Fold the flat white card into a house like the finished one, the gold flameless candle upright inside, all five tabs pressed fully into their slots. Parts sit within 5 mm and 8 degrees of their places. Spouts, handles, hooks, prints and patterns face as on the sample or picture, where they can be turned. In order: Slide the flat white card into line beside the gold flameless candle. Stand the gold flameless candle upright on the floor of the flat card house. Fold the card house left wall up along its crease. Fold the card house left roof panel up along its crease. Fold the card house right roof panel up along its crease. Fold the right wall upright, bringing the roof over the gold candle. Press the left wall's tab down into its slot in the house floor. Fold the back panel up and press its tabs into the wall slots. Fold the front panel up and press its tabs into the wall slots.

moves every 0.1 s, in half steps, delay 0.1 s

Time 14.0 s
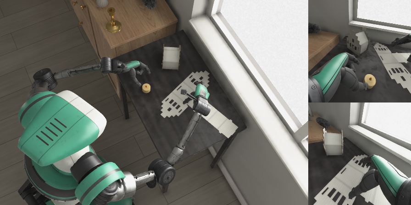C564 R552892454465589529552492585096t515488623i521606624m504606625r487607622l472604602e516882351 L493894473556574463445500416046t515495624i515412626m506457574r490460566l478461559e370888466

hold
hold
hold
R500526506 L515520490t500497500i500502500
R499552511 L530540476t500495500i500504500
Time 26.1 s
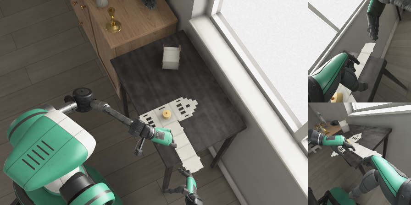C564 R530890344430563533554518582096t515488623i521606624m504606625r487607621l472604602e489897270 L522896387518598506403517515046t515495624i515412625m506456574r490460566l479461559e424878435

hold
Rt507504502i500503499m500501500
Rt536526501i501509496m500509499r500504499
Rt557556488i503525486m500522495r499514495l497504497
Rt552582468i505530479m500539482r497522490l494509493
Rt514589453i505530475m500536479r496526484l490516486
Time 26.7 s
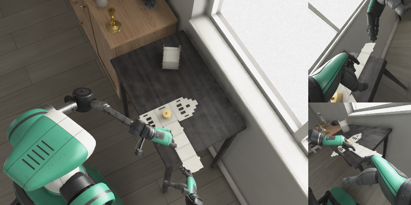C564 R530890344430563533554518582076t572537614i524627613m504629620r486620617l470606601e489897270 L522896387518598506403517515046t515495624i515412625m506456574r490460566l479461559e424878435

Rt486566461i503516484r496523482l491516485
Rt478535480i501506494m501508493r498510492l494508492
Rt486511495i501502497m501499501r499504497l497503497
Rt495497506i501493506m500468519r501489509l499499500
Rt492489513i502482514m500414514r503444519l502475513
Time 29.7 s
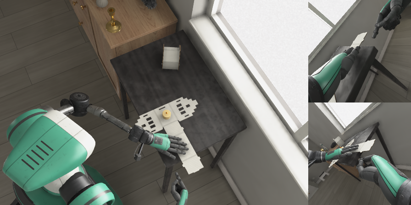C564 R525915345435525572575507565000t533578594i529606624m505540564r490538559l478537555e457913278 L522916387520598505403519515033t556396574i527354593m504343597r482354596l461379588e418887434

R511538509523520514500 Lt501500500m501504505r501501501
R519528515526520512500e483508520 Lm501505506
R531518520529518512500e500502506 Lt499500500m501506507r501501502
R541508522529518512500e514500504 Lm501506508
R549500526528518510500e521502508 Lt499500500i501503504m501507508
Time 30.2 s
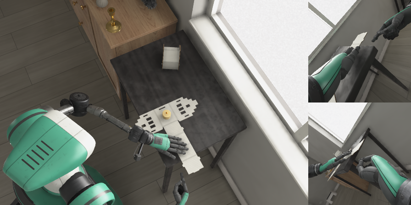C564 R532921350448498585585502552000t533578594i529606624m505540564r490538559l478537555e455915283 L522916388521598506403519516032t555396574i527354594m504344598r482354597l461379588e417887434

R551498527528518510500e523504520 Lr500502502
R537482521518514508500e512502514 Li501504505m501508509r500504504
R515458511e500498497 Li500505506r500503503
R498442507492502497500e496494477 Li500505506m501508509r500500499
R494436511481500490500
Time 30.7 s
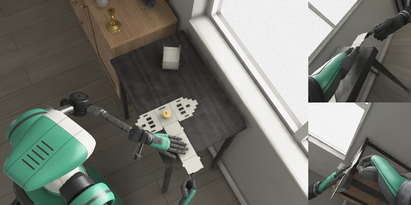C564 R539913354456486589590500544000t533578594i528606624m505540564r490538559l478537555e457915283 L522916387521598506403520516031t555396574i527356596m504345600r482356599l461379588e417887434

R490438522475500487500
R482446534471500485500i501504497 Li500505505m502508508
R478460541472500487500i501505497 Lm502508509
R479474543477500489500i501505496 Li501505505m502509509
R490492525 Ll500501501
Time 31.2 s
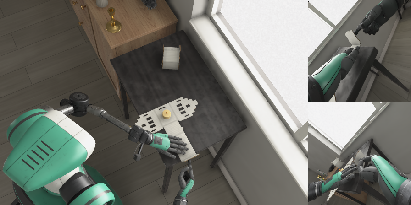C564 R535901363457513589590500544000t533578594i528608623m505540564r490538559l478537555e460911273 L522916387521598505403520515030t555396574i527357597m504346601r482356597l460379588e417887434

R505508496500498500500i502504495 Ll500498497
R513520475510498505500i502503496 L500502500i500504505
R519526464517500507500i501503497 L504486499m502509509
R519534464518500508500i500501499 L502472506
R516544470518500508500i500502501 L495462518m501507507e506474516
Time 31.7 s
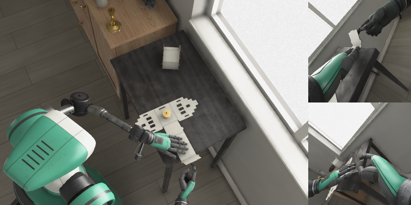C564 R538906357456504590590500544000t533578594i530613618m505540564r490538559l478537555e459913276 L522913388519598506403518515025t555396574i527360601m506352608r482356597l461379588e419886434

R516550475519500510500 L480468541i500497497m499500500e482478531
R517552480519500510500i499499502 L465486569i500496496m499494494l499498497e455490542
R521544481518500508500i499495503 L464510571i500497496m499492492e445500540
R525532483515500508500 L473526554i500499498m499494494
R521520487510500505500 L484532530i500499499
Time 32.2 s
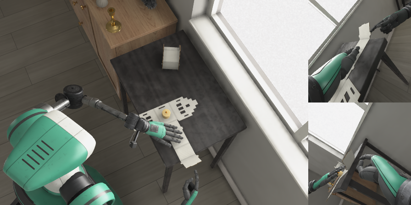C564 R543918352456485589590500544000t533578594i529611621m505540564r490538559l478537555e461915284 L515911402518598506403517516029t555396574i527357598m505348603r482356597l461380588e409884443

R510508494504500502500 L492532512i500499499
R502500499 L502522493500498500500
L513510472500496500500i500499499
L524508455500496503500i500501500
L532506445500494503500i500502502m501503503
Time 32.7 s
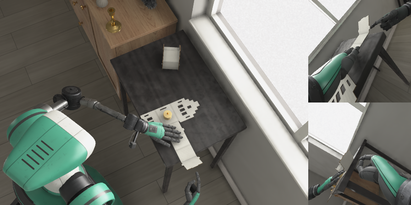C564 R544919351456483588590500544000t533578594i529610622m505540564r490538559l478537555e463915285 L517916399519598506403518513032t555396574i526354595m504344599r482355597l461380588e410886440

L533504441503494503500m501504505
L532504440503494503500
L527504446i501503503
L523504456500496503500i501503503m501505506e536494468
L516504473m502505506
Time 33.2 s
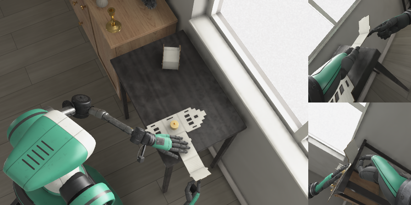C564 R544919351456483588590500544000t533578594i529610622m505540564r490538559l478537555e463915285 L525915385519598507402519508031t555396574i526356596m504345600r482355597l461380588e422887430

L508506488i502503503m502505506
L502506496i502503504
hold
Li501503504
R496484501499502498500 L499510498i501502502m501505505
R489460502496504498500 L497514497
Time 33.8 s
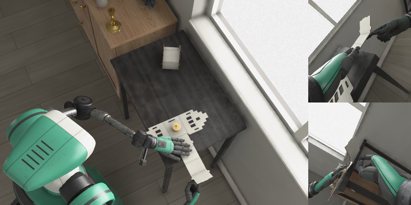C564 R544918351456483588590500544000t533578594i529610622m505540564r490538559l478537555e462915284 L526915384520598507402520508030t555396574i527357597m504346601r482355597l460379588e422887429

R484442509488504495500 L496514498
R486436515478502490500
R484438527472500487500 Lm502506507
R479448543470500487500 Lm502507508
R477466550471500485500 Li502503504
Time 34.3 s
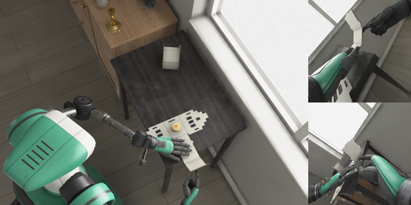C564 R541904355458503591591500542000t533578594i528611621m505540564r490538559l478537555e460912275 L526916384521598507402520508031t555396574i526356596m504345600r482355597l460379588e422888429

R477484547475498487500
R492498521486500493500 Lm502508508
R510510484501500502500 Li501504504m501508509
R523526456514500507500 L500500497i501503504l500501501
R527542446521500508500i500499500 L506486498i501503504m501508509l500498497
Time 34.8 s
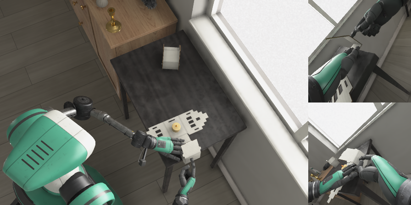C564 R539903359459516590591500542000t533578594i529610621m505540564r490538559l478537555e461910273 L526916384521598507402520508030t555396574i527356596m504346601r482355597l460379588e422887429

R518554463522500510500 L503472500i501503503
R505562490523500511500 L494462505i500501500m501506506
R490552522525500510500i500501500 L473468521i499498498m500500499
R477534550522500510500 L452490539i499497497m499495494
R474516558517500507500e485510529 L452514537498502501500i499498498m499493493
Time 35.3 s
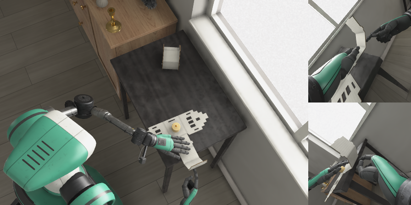C564 R540916357458492591591500542000t533578594i529610621m505540564r490538559l478537555e457915284 L523909387518598507402518508026t555396574i527357598m505353608r482355597l461379588e419886433

R479502548512500505500e492504507 L472532522
R485482529503500503500e498498489 L488538508i500500499
R492456515490500498500e502490469 L493534501501500502500i500501500
R492440515479500492500 L494522500i501499498m500499499
R487436525472500487500 Li501499499
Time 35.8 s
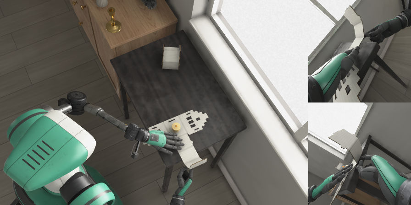C564 R536910366459490590591501542000t533578594i528610621m505540564r490538559l478537555e457914279 L517915391520598507402519509031t555396574i525357597m504345600r482355597l461379588e413889436

R482448537472498487500 Li502500499m501500500
R480464541475498487500i501498500 Li502500500m501501501
R489486523485500492500 Li502501500m501502502
R502506493496504498500 Li502501501
R513526470503504500500i500498501 L502500499m501504504
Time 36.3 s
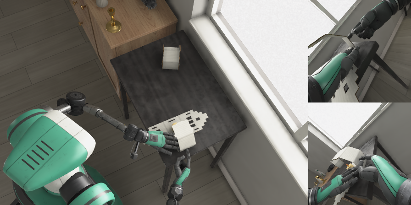C564 R532902373459512590591500542000t533578594i529610621m505540564r490538559l478537555e461910271 L517916391520598507402519509032t555396574i526354595m504343598r483355597l461379588e413889436

R518538460507504502500i500498501 L506484498i502502501m501505506r500500501
R522544462508506503500 L497470500501504504500i502502500m500505505e512480511
R525552468508508503500i500501500 L480460504501508502500i502500498
R535546485507508502500 L452472518501512502500i500497496m499500500
R546532510507508502500 L427492532500514503500i499499499m500498499l500501501
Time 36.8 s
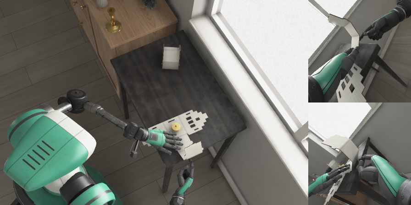C564 R538913364464505593593500536000t533578594i529609622m505540564r490538559l478537555e457913277 L514910392519598507402518513028t555396574i528357596m505349604r483355598l461379588e411886440

R556520528508508503500 L428504558498516501500m500498499l499498497
R557516535508508503500 L451502586500516500500i499502502m500499499
R553512533505508503500 L470510587500514500500
R545510527504508502500 L483524566498512501500
R530506519 L488534537498510501500
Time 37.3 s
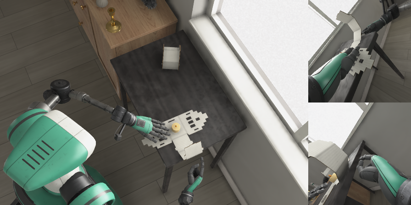C564 R553918372470498595595500530000t533578594i529610621m505540564r490538559l478537555e467915289 L500911409519598504405518526030t555396574i527357596m504347602r483355598l460379588e391883450

R512502508501502502500 L490536516e481498503
L498526494
L507516478501496502500m500502503
L514512461501494504500i500501502r500499499
L519508452501494504500i501501502m501504505
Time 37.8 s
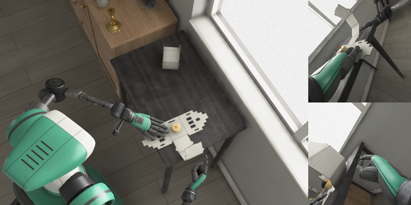C564 R555918374471496596596500529000t533578594i529610621m505540564r490538559l478537555e468915291 L500916410521598503406520528032t555396574i526354594m503343598r482354597l460379588e391884449

L519508446502494506500i501502503m501505506r500500499
L519508443502494506500i501504505m502506507
L520508445500494506500i501505506m502507508r500501501
L520508445500494506500i502504505
L519510452502496506500i502504505m503507508l500501501
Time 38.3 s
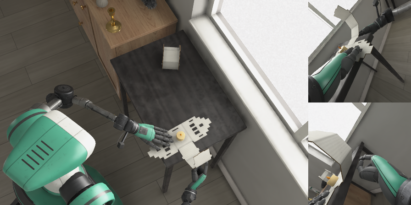C564 R555919374471497596596500529000t533578594i529610621m505540564r490538559l478537555e468915291 L505916396521598503405520522032t555396574i526355595m503344599r482354596l460379588e402889442

L514510461502496506500m503507508r500501501l500498497
L507510475i501505505
L502510487m503508508
Lm503508508
Lm503508508
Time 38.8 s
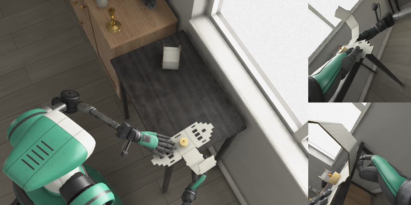C564 R555919374471497596596500529000t533578594i529610621m505540564r490538559l478537555e468915291 L508916389522597504404521519030t555396574i527356596m504346600r482355598l461380588e405891439

Li501504505
R499494511500492500500 L499514498m503508509
R497484530500482500500 L497516500
R497480530500482500500 L497518500
R499484514500490500500
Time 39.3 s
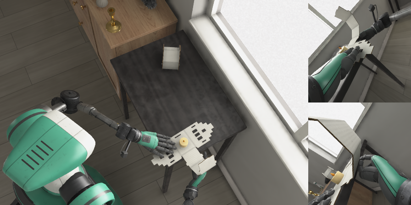C564 R554916378462496593593500538000t533578594i529610621m505540564r490538559l478537555e473914292 L508916389523597504404522519031t555396574i527356596m504345600r482355598l461379588e405891439

R501484502 Lm503509510
R503482500 Lm503510510
R501480502490498498500t499500501 Lm503510511
R500476500476494494500
R498474501468490494500t500501500 Lm503511511
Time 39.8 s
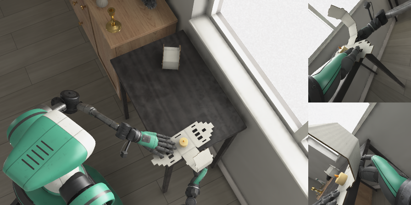C564 R554911378459505591591501541000t532578595i529610621m505540564r490538559l478537555e476912287 L508916389523597504404522519031t555396574i527356596m504345600r482355597l461379588e405891439

R498476501466488495500 Li501505505m504510511
R498476501465488496500
R497478503465488496500 Li501506505m504511511
R495478504465488496500 Li501506506
R497480505465486496500
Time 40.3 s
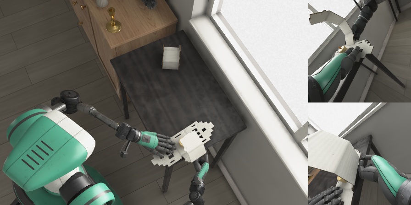C564 R553906378450534580586512549000t532578594i529610621m505540564r490538559l478537555e489901277 L508916389523597504404522519030t555396574i527357596m504346601r482355597l461379588e405891439

R497480505465486499500t501500500 L496516498i501506507l500501501
R497482505465486499500 Ll499498497
R497482505466486498500
R497484505467484499500 Li501505506m503511511
R497486508467484499500
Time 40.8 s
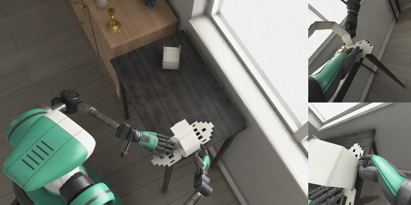C564 R551902379441557557579528554000t533579594i529610621m505540564r490538559l478537555e503889279 L508916389523597504404522519030t555396574i527356597m504346601r482355597l460380588e405891439

R497486508467484499500
R497490508467482499500t501499500 Li501505505m504512511
R498498507469482498500
R497506503479488497500 L499514498
R495516497489494496500 L499508498i500505505
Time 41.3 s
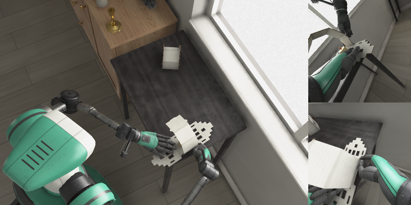C564 R550901380436570530572542556000t533578593i529610621m505540564r490538559l478537555e511882288 L508916389523597504404522519029t555396574i527357597m505347602r482355597l460379588e405891439

R496516495t500499502 L500500497m503512511
R497514497i498500500 L505492496m503512511
L500482497m503511510e521482506
L487472498
Ri496500500 L479460500496492501500i500496496m501505505
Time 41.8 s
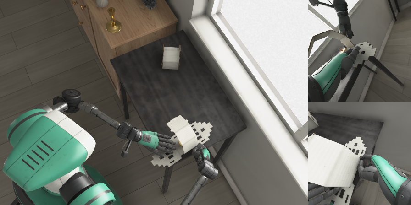C564 R550902379437572529572540556000t533578595i532609621m505540564r490538559l478537555e511882287 L507912389520598505404519520022t555396574i527361602m507357612r482355597l460379588e407889440

Rt499500501 L480452499486480493500m499498499
Ri495500500 L482450497481474487500i500496496m497492493
L482450497480472486500m497490491l500501501
Ri494500500 L480452496480472486500m498491491l500498497
Rt500499500 L482452495480470486500
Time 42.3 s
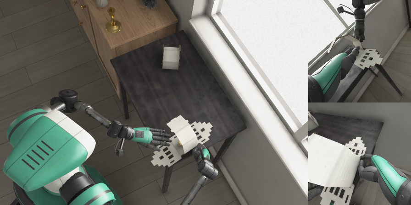C564 R550902379437572529572540556000t532578595i532610621m505540564r490538559l478537555e511882287 L502898387531595494405531493029t555396574i527357597m504349604r482355597l461381590e403892439

Rt501499500i493500501 L483452496480470486500
R497510500i493499501 L483452496480472486500
Rt501500500i492500501 L487456498480472486500e500514484
Ri492500500 L494460500478472484500e504514480
Ri492500500 L514466504478472484500e516514475
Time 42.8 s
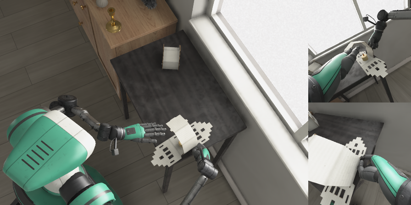C564 R550902380437572529572540556000t532578595i530610622m505540564r490538559l478537555e511882287 L499885386548587486417539461030t555396574i527357597m504346602r482355597l461379588e402897435

R499512498495500504500i492500500 L540472510480472486500
Rt501500500 L570480519481472487500
Ri492499500 L593490524481474487500
L603498526482474486500e549496462
L605500528482474486500e550490464
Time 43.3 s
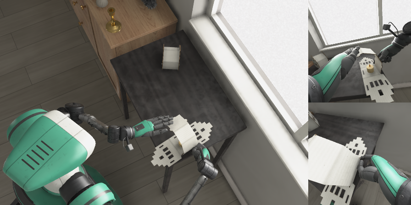C564 R550902380437572529572540557000t533578595i530610621m505540564r490538559l478537555e511882287 L518880391562577485435539435030t555396574i527357597m504346602r482355597l461379588e413899425

Ri491499501 L602498528482476486500e551488461
L598500526484476488500e550480464
Rt500500499 L571500517489482491500e538478480
L534500508e517488495
Ri492500500 Le501498502
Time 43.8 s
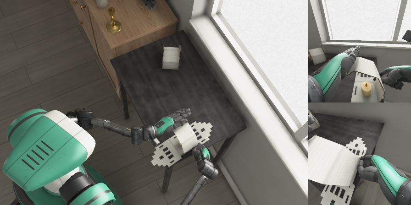C564 R550902380437572529572539557000t533578594i529610622m505540564r490538559l478537555e511882287 L539879397571569487451535420030t555396574i527357597m504346602r482355597l461379588e424894418

hold
hold
Rt501500501 L500502500500500500500
R500512497493500504500i492500499 Ll500501501
R500512497489496499500 Ll499498497
R500510500482492495500 L503504497
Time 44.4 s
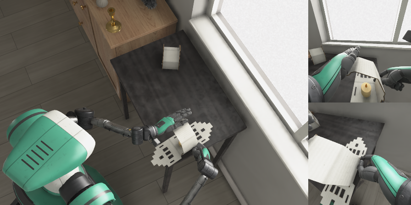C564 R550901380438574527572539558000t533578594i529610621m505540564r490538559l478537555e512881288 L539879397571569487451536420030t555396574i527357597m504346602r482355597l461380589e424894418

R500508500479492492500 L504516486501498502500e505494503
R500510500479492492500t500499501i492499500 L504528478500496500500e508490506
R502510499479490492500i493499500 L505526482491496492500e496504501
R502510499481490493500i493498501 L505516490478498484500l500498497
Ri494499501 L505514493471500483500
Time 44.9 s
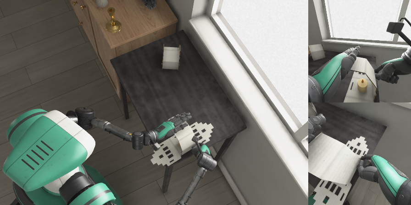C564 R550901379445583511571539559000t533578594i527609621m505540564r490538559l478537555e514878292 L540884393575564484455532417030t555396574i527357597m504346602r482355597l460379588e423895418

R499514498491500502500t500500501 L505512493471500483500
Ri496500500 L506512492473500481500
L506514492473500481500
Ri496500500 L508514493470500481500e481520485
Ri496500500 L509512492470500481500l499498496e483520483
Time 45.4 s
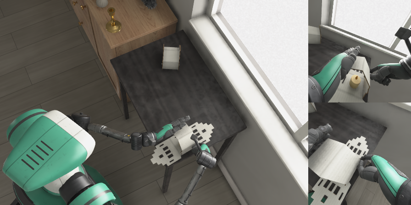C564 R550901380446584509571540558000t533578595i527609621m505540564r490538559l478537555e515878293 L541886390585543469459516410030t555396574i527357597m504346602r482355597l461379588e417902413

Rt500499500i497501500 L508512491473500481500e484520479
L508510491473500481500l499497496e486518478
Ri497501500 L508506493472500480500l500497495e488512486
Ri497501500 L506506495474500483500l500497495e492506497
L503504497485500492500l500498495e496502501
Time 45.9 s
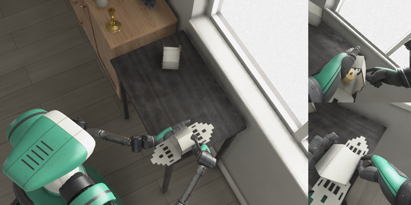C564 R550901379446584509571540558000t532578594i528609622m505540564r490538559l478537555e515878293 L543887388590519461460500408030t555396574i527357597m504346602r482355597l461378586e414906410

L502502499495500497500
Ri497502499 Ll499500498
Ll500500501
Ll500501503
hold
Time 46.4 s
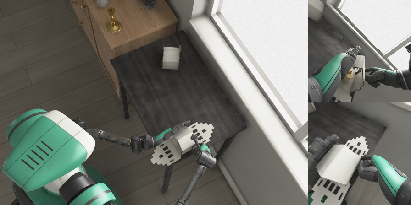C564 R551901379446584509571540558000t532578594i528609621m505540564r490538559l478537555e515878293 L543887387590516461460499408030t555396574i527357597m504346602r482355597l460377584e414906409

Rt501500501i497502499 L504502502l500501501
L505502503
Ri498502500
hold
R497514500
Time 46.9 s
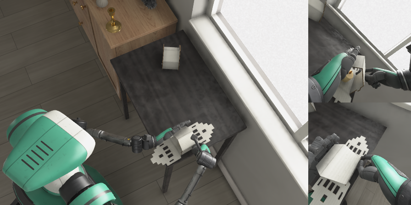C564 R551901379446584509571540558000t533578594i529609622m505540564r490538559l478537555e515878293 L543887388591516461460499408030t555396574i527357597m504346602r482355597l460377585e414906409

hold
R496514501495500504500i497503499 L506500500500504500500
R494514502494504502500i497504498 L510496499500510500500
R494514502494506502500i497503499 L510498499501510502500
R494514502493506504500i497504498 L507504499501506502500
Ri497502499 L503508497
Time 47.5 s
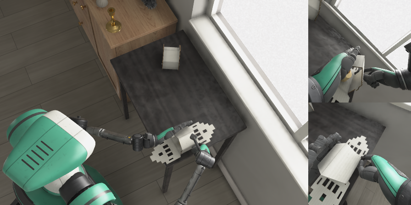C564 R550901380447584510573540555000t533579594i529611621m505540564r490538559l478537555e515878292 L545887387588517456456499410030t555396574i527357597m504346602r482355597l460378585e415904412

R496514501495502504500i497503499 L502506499497500500500
Rt500498502i496501499 L503502500495500497500
L503500500493500495500
R498514501i496500500 L503502500492500497500
Ri496500500 L503500500490500495500
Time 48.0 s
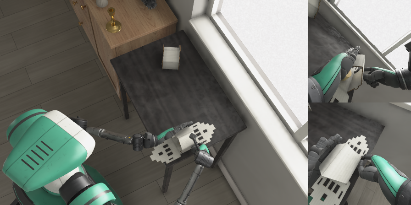C564 R550901380447584511574540554000t532578594i530612620m505540564r490538559l478537555e515878292 L545887387588514455455497411030t555396574i527357597m504346602r482355597l460377585e414905410

hold
Rt501499502i496500500 Ll500501501
hold
Ri495499501 Ll500501502
hold
L498502501
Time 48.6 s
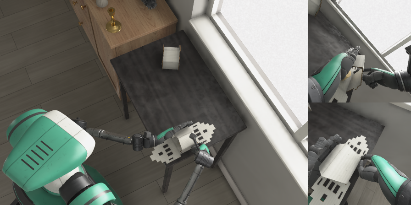C564 R550901380447584511574540554000t532578595i529611621m505540564r490538559l478537555e515878292 L544887387589511455456495411030t555396574i527357597m504346602r482355597l460377585e414906410

Ri495499501 L492502507l500500501e489502512
Rt501499501i495499501 L484498512503506500500e487498530
L478490514510512502500l500501500e484488551
L479486513518518505500
Ri495500500 L480484510524522509500l500501500
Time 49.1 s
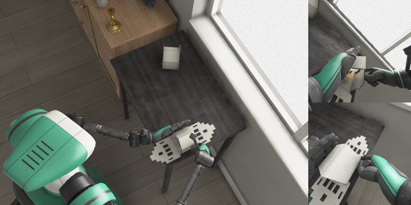C564 R550901380447584511574540554000t532578595i529610622m505540564r490538559l478537555e515878292 L540885390585516449449501414030t555396574i527357597m504346602r482355597l461379588e410903420

Rt501500500 L480484507525524510500l499498497
L480484507525524510500
L481484506525524510500
L481484506525526510500
L480486504526526509500
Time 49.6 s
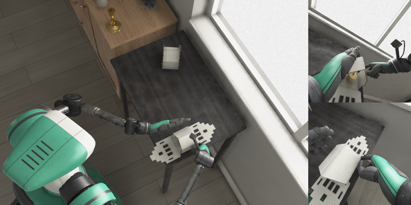C564 R550901380447584511574540554000t533578595i529611621m505540564r490538559l478537555e515878292 L533882391569537438430513430030t555396574i527357597m504346602r482355597l460380589e409889439

L480488504526524509500
Ri494500500 L480488502525524510500e498420549
L482490500525524510500
Rt501500499 L482492500525524510500
Ri494499500 L480494496525526510500
